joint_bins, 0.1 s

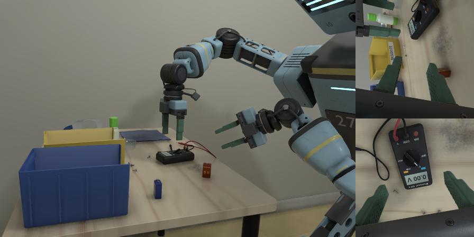R joints -14 129 27 95 116 -63 18, 529 -418 823, -1 1 -100, -7 100 1, 88. L joints 72 -11 -67 105 4 -72 121, 439 -245 841, 57 -68 -47, -30 36 -88, 40. Torso joints 296. Camera 945 427 1047, -45 -87 -18, -89 45 4

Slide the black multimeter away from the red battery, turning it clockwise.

done
